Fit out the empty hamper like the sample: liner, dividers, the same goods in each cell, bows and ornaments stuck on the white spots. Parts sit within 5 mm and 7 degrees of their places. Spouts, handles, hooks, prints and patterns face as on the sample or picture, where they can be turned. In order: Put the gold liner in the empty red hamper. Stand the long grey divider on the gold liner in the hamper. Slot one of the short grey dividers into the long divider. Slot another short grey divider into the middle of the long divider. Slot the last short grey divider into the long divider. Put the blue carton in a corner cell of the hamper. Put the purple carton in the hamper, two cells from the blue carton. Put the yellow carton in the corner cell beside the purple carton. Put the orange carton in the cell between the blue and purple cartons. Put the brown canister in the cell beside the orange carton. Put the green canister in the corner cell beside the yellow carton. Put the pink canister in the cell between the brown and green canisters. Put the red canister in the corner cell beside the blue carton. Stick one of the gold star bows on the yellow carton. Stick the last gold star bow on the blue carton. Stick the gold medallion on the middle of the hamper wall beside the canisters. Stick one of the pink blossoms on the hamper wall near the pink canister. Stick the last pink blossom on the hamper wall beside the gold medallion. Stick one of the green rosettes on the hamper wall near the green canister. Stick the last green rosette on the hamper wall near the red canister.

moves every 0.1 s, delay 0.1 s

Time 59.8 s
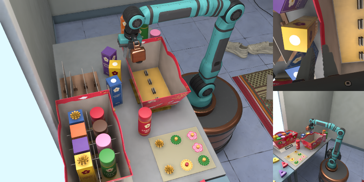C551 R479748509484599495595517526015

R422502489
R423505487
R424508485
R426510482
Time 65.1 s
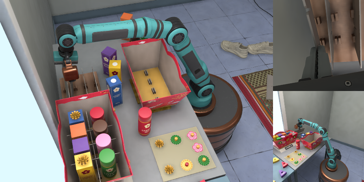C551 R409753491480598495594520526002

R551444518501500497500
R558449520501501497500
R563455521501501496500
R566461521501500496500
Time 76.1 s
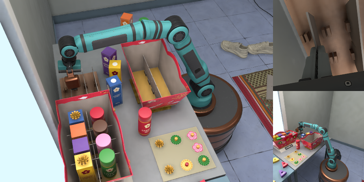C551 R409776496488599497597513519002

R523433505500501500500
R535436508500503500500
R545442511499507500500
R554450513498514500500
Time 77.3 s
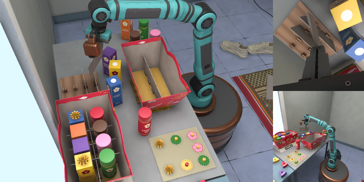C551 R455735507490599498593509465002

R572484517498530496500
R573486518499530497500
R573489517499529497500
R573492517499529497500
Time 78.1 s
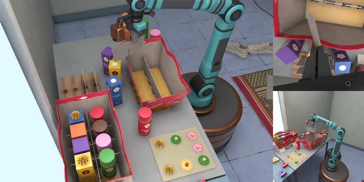C551 R500729518497600499553501415002

R567518515500524497500
R552531512500517498500
R535543508500511499500
R518555504
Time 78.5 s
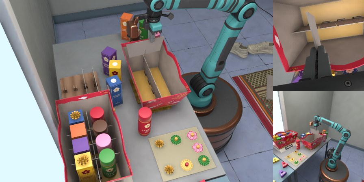C551 R520735522500600500530500405002

R507559502
R503552501500501500500
R501539501
R501522501
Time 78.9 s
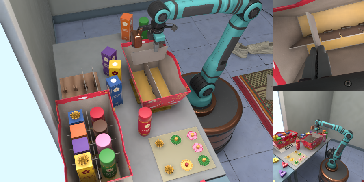C551 R522753522500600500527500404002

R501510501
hold
hold
hold
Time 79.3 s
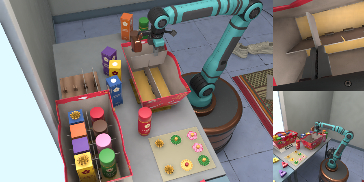C551 R522757523500600500527500404002

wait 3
R501499501
hold
hold
R500505501
R500512500
R500522500
R501528500
R501532500
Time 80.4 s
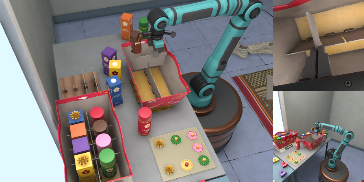C551 R522762523500600500527500404002

R501534501
R501536500
R501537500
R501536500
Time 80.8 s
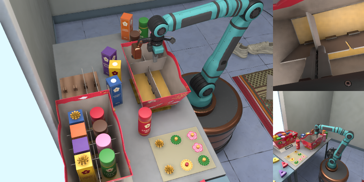C551 R522773523500600500527500404002

R501533501
R501526500
R501519501
R501512500
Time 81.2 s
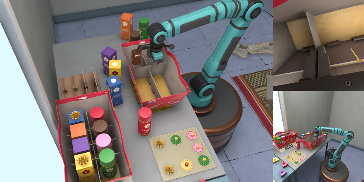C551 R522781523500600500527500404002

hold
hold
hold
R501501500500500500515
R501499501
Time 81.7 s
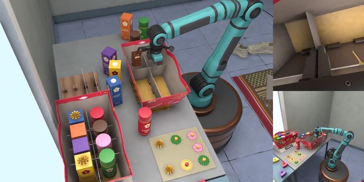C551 R522783523500600500527500404002

hold
hold
hold
hold
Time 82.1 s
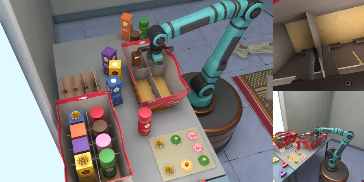C551 R522783523500600500527500404017

R500499500
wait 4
R501491500
R501480500
R501462500500502500500
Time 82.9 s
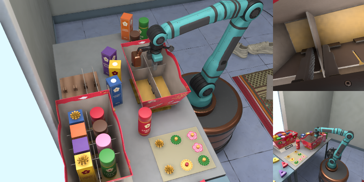C551 R522782523500600500527500404017

R500447501500505500500
R497437501500511500500
R491435500500517500500
R475442498500523500500
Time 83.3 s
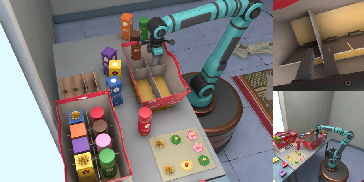C551 R522766523500600500521500402017

R458452496500528500500
R442465493500531500500
R433476491500532500504
R429485488500532500500
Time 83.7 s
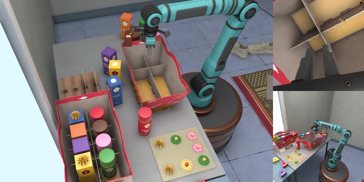C551 R509751521500600500491500400018

R427491486500532500500
R428496482500532500500
R428500479500532500500
R430504476500532501500
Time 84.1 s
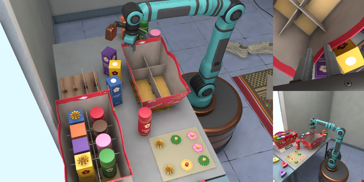C551 R486749517501600500458500409021

R432508473500532501500
R434511469500532501500
R436514466500532500500
R438517463500532500500
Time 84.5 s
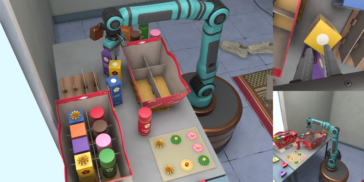C551 R464751508500600500429500430021

R440520462500532500500
R442523460500531501500
R445526460500528501500
R450532460500521501500
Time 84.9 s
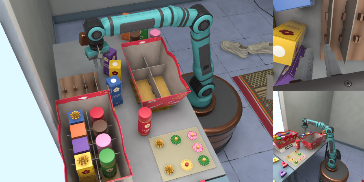C551 R445758496500600500409500458021

R457536464500514500500
R470535473
R483530485
R494518494
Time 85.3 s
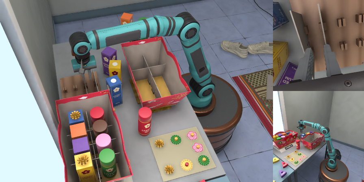C551 R431769486501600501404501473021

R500508498499501501500
R501502499
hold
R501499500500500500500
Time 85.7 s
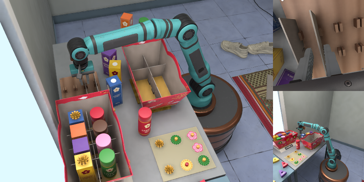C551 R430772485500600500404500474021

hold
R501500500
R501503500500499500500
R501509500
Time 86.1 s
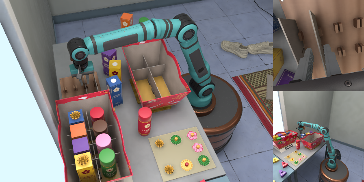C551 R430773485500600500404500473021

R501516500
R501521500500499500500
R501522500
R501518500
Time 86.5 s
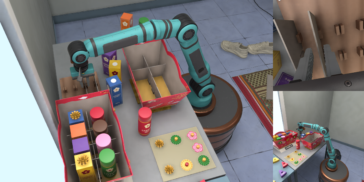C551 R430779485501600500404500472021

R501511500
hold
hold
R502499500500500500479
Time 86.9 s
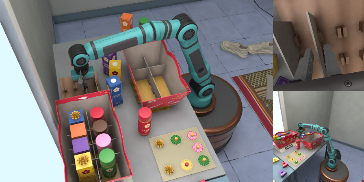C551 R430782485500600500404500472021

hold
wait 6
R501499499
hold
hold
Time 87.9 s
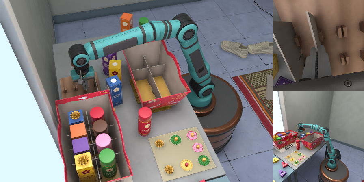C551 R430782485501600500404501472002

R501490499
R501479499
R501460500
R502444500
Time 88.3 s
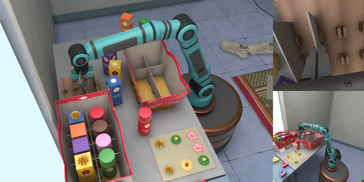C551 R430779485501600500404501472002

R502431500
R503425500
R510425501
R519428503500499500500
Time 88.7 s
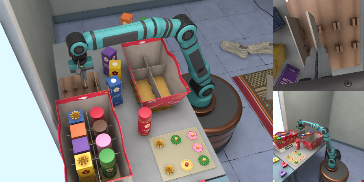C551 R430758485500600500404500472002

R535435506500494500500
R549443509500488500500
R560454511500481500500
R567462513500475500500
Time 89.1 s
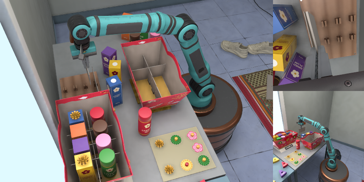C551 R441739486500600500406500465002

R570470514500471500500
R573475515500469500500
R574480515500468500500
R575484515500468500500
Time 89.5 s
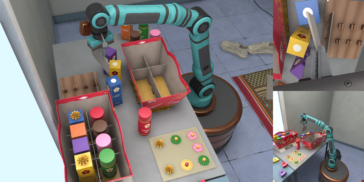C551 R462729491500600500421500439002

R575488516500468500500
R576491517500468500500
R576494518500468500500
R576497518500467500500
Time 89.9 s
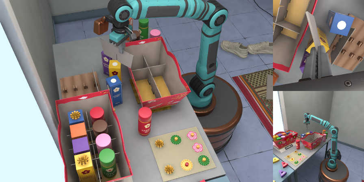C551 R485726495500600500447500415002

R576502518500468500500
R575506518500468500500
R574514518500468500500
R569522518500468500500
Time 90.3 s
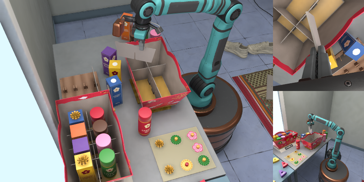C551 R509727501500600500480500402002

R555535515500469500500
R539547511500472500500
R522559506500476499500
R510564503500481499500
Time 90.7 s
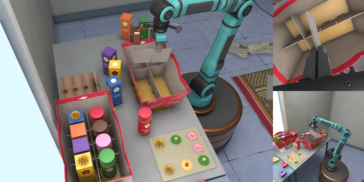C551 R526738505499600500513500401002

R504556502500488500500
R502542501
R502524501
hold
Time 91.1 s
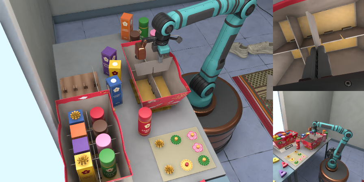C551 R527755505500600500527500404002

hold
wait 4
R500499501
R500499502
hold
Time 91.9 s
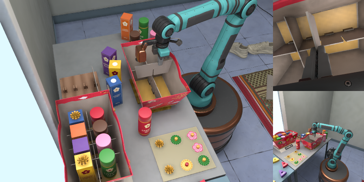C551 R527757505500600500527500404002

hold
hold
hold
R500505500
R500512500
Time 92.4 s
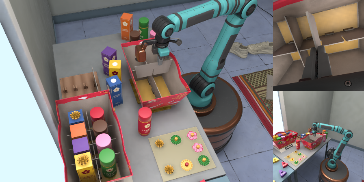C551 R527758506500600500527500404002

R500522500
R501528501
R501532501
R501534501
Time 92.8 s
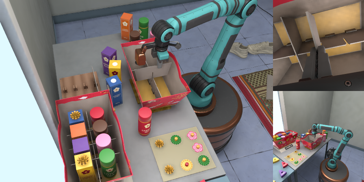C551 R527765506500600500526501404002

R501536500
R501536500
R501535500
R501532501
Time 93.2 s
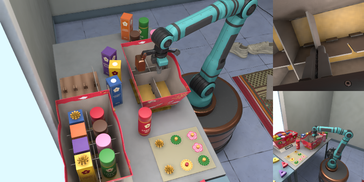C551 R527776505499600501526501404002

R501526501
R501519501
hold
hold
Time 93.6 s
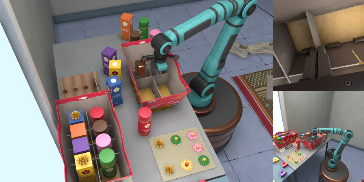C551 R527783505500600500527500404002

hold
R501501500500500500515
R501499500
hold
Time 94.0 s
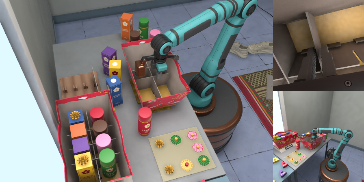C551 R527783505500600500527500404017

hold
hold
hold
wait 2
R501491501
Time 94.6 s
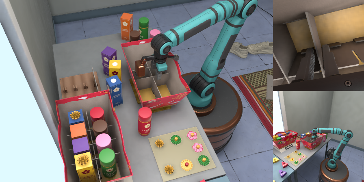C551 R527783505500600500527500404017

R501481501
R501462501
R500446500
R498436500500501500500
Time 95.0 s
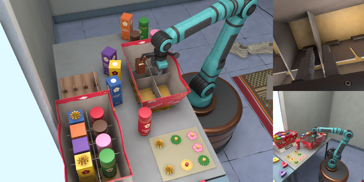C551 R527774505500600500527500404017

R493433498500503500500
R479439494500511500500
R463448489500520500504
R447461485500528500500
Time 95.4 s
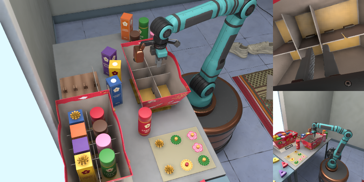C551 R522755504500600500518500402018

R437472483500534500500
R431482482500537500500
R428489482500539500500
R427495483500540500500
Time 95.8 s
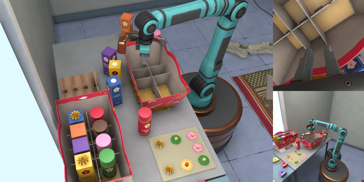C551 R502747498500600500480500402021

R427500484500540500500
R427505485500539501500
R427509486500539501500
R428514487500539501500
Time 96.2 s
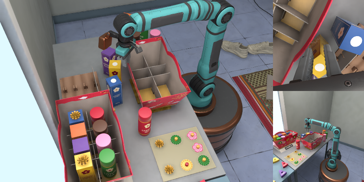C551 R478748494500600500441500419021

R429519488500539500500
R432526490500539500500
R435533491500538500500
R445542492500533501500
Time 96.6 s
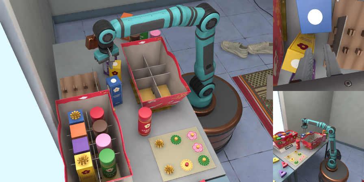C551 R456755490500600500413500451021

R456548494500526501500
R472545496500517501500
R486536498
R495521499
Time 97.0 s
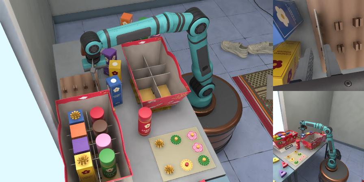C551 R444770489500600500404500473021

R500510500
hold
hold
hold
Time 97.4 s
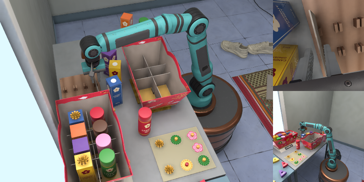C551 R444773489500600500404500473021

hold
hold
hold
R502498499
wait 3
R501498500
hold
hold
R501503500
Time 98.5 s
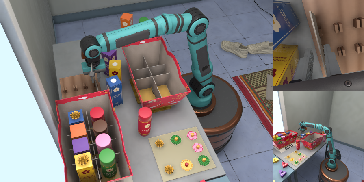C551 R444772488500600500404500473021

R501508500
R501517500
R501523500
R501523500
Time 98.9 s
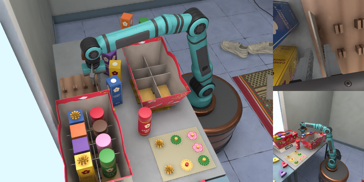C551 R444777488500600500404500473021

R501519500
hold
hold
R501500500500499500500
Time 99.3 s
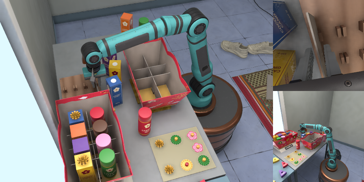C551 R444782488500600500404500473021

R501499500500499500479
hold
R501499500500500500500
hold
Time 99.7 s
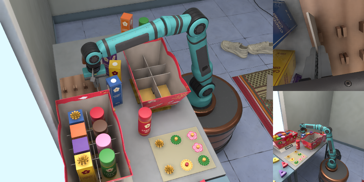C551 R444782488500600500404500473002

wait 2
R501491500
R501481500
R501462500
R502446500
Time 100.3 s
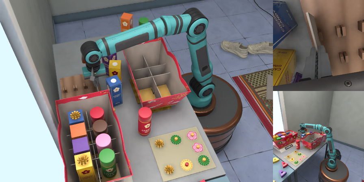C551 R444778488500600500404500473002

R502433500
R502427500
R502425500
R506427500500498500500
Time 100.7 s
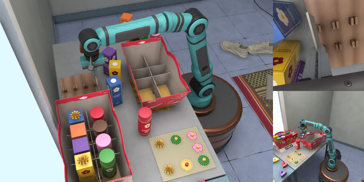C551 R444756488500600500404500473002

R519433498500492500500
R535441497500485500500
R552452496500475500500
R563462496500468500500
